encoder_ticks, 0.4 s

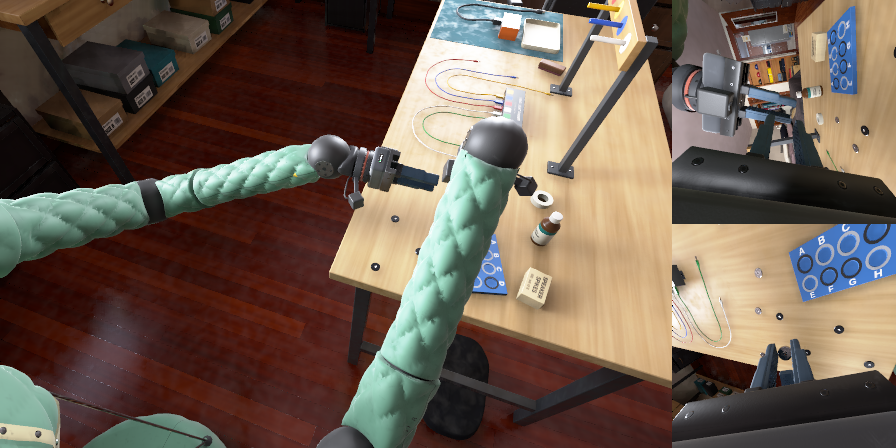R joints 60 -9 -34 71 37 -101 -101, 926 219 145, 19 35 -92, -50 -77 -40, 19. L joints 28 40 -20 109 -120 32 -121, 884 252 154, 81 -58 -8, 16 35 -92, 26. Torso joints 544. Camera 519 -155 714, 22 55 -81, 93 -36 1
2732,1950,1662,2852,2474,903,898,19,2366,2499,1820,3287,682,2409,671,26,544

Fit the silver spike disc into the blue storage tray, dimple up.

2735,1946,1684,2849,2483,898,942,14,2388,2494,1797,3269,686,2404,638,26,542
